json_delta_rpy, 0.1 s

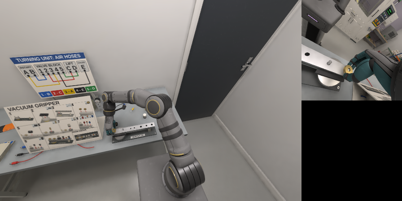R 359 307 935, 1 0 -100, -94 34 0, 22, tips 12 19 104, 18 54 105, 3 53 105. Base. Camera 18 143 1517, 68 -15 -72, -21 -98 0

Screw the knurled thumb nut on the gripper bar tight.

{"arm": {"position": {"x": -0.2, "y": 0.5, "z": 0.3}, "rotation": {"roll": 0.0, "pitch": 0.2, "yaw": -11.0}, "grip": 0.09, "thumb": {"thumb_x": 0.6, "thumb_y": 0.9, "thumb_z": 0.0}}}
